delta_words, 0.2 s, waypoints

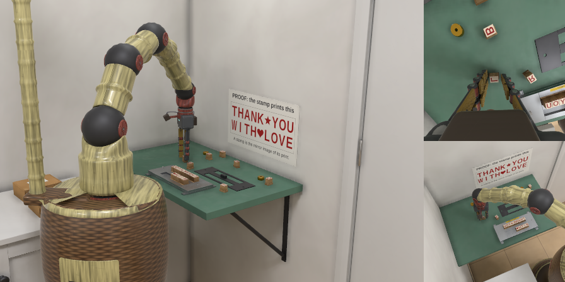R -108 688 2184, -1 100 0, 30 0 -96, 34. Camera 723, 0 28 96, 100 -1 0

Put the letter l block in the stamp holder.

R down 1 close 24
